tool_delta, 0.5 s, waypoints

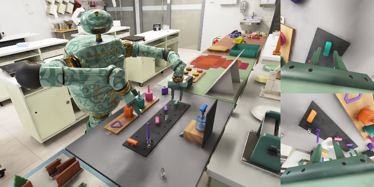R -37 453 708, 40 91 14, -34 0 94, 37. L 204 557 994, -1 100 0, 91 1 -41, 39. Base. Camera 616, -2 46 89, 100 5 0

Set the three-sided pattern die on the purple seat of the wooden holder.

R559580493481500462496 L500500501499500500500 B500500500
